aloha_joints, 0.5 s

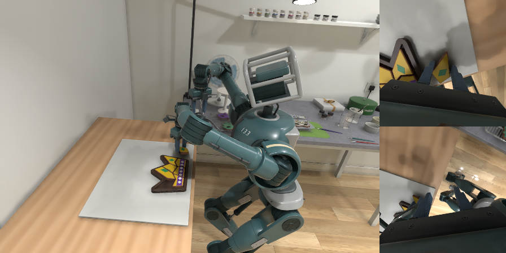R joints 145 62 -108 126 -51 100 -56, 290 -235 172, 0 0 -100, -87 -50 0, 54. L joints 116 -1 -105 91 -64 76 45, 376 -87 40, 0 0 -100, -64 -77 0, 40. Torso joints 267. Base. Camera 383 867 695, -4 -87 -49, -100 2 6
[2.021, -0.019, -1.830, 1.581, -1.113, 1.322, 0.791, 0.36, 2.528, 1.074, -1.878, 2.204, -0.891, 1.750, -0.972, 0.49, 0.267, 0.000, 0.000, 0.000]

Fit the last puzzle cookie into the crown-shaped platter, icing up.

[2.132, 0.244, -1.919, 1.739, -1.053, 1.316, 1.091, 0.33, 2.528, 1.074, -1.877, 2.204, -0.891, 1.750, -0.972, 0.49, 0.267, 0.000, 0.000, 0.000]
